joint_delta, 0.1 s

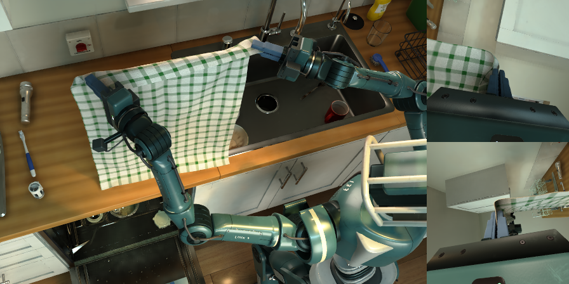R joints 133 -11 -74 59 67 -33 -39, 430 285 1499, 56 83 8, 5 6 -100, 2. L joints 122 71 -51 66 55 -67 91, 447 673 1474, 91 42 -3, 3 1 100, 2. Torso joints 367. Camera -150 671 2241, 43 -24 -87, -33 -94 9

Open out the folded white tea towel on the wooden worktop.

R520507516510533506488498 L539500516503493457479498
